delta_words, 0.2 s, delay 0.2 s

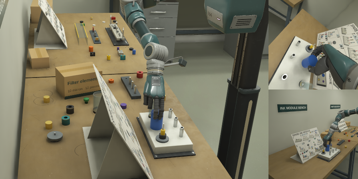R 117 704 1294, -1 100 0, -1 0 -100, 38, tips 15 22 124, 24 76 125, 6 75 125, -10 40 63, -21 39 57. Base. Camera 803, 2 43 90, 100 -5 0

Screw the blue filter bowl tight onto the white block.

R right 1 up 1 cw 16 close 15t502522494i499488498m500488496r500501495l501501497
